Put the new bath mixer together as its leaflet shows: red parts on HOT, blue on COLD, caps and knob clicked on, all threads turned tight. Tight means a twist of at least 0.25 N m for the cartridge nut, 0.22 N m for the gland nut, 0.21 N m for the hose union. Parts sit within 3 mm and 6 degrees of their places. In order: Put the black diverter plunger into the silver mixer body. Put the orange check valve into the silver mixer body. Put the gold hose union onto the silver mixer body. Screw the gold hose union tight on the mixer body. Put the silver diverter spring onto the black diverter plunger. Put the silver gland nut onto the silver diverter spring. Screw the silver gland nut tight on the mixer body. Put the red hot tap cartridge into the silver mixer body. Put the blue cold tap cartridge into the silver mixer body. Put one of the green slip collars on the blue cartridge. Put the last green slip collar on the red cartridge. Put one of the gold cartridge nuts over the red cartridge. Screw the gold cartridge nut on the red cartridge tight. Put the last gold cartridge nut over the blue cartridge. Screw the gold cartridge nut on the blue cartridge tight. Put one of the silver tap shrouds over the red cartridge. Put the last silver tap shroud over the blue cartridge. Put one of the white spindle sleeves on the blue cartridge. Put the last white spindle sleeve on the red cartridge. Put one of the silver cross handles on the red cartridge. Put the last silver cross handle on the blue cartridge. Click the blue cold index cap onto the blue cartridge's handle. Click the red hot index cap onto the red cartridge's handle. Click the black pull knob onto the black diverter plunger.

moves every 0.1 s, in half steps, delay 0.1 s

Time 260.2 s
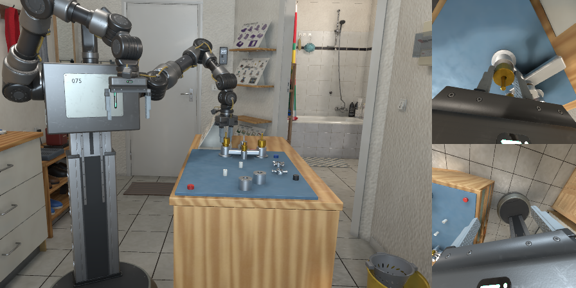C512 R435538525500600500410500456110e370448531 L517585673500600501587500550040e483474703

L497500494498626502500e502498498
L497500494498626502500
L495500493498626502500
L495500493500626502500
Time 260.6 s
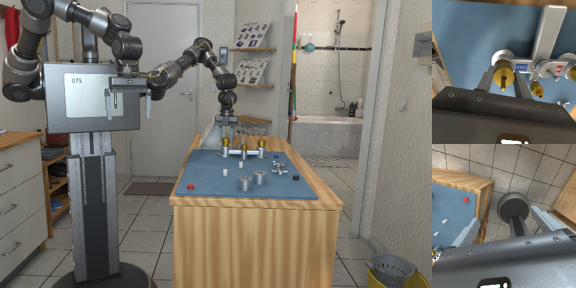C512 R435538525500600500410500456110e370448531 L518585673500600500596500471040e484473703

L495500495500626502500
L493500495500626502500e503498496
L493500495500628502500e500500498
L493500495500626502500
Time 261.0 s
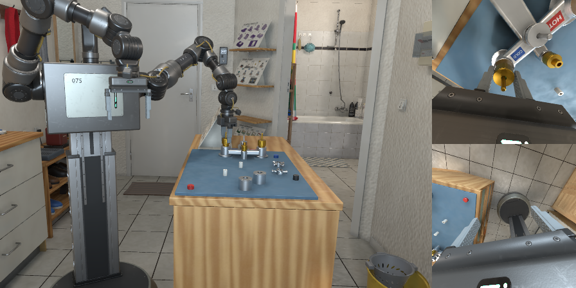C512 R435538525500600500410500456110e370448531 L518586673500600500544500410040e484472701

L492500497500626502500
L492500497500626502500
L492500497500626502500
L492500499500628502500
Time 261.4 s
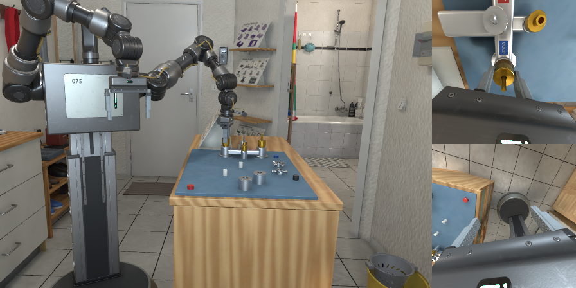C512 R435538525500600500410500456110e370448531 L518586672500600500466500406040e484471701

L492500499500628502500
L494500501500626502500e503498496
L494500501500626502500
L494500501500626502500
